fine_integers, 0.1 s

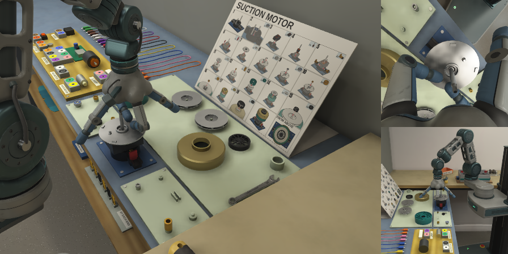R 402 -65 863, 0 0 -100, 21 98 0, 12, tips 0 -18 129, 124 0 138, 0 14 127, -124 0 138. Base. Camera 23 -642 1349, 58 57 -58, 71 -71 1
40250,-6543,86255,-3305,-31221,62,1229,0,-1765,12944,12368,0,13825,0,1364,12735,-12369,0,13840,0,0,0

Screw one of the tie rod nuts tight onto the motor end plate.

40416,-7371,86150,-2759,-31275,63,970,0,-1365,12644,12333,0,13860,0,1486,12729,-12344,0,13863,-4,0,7
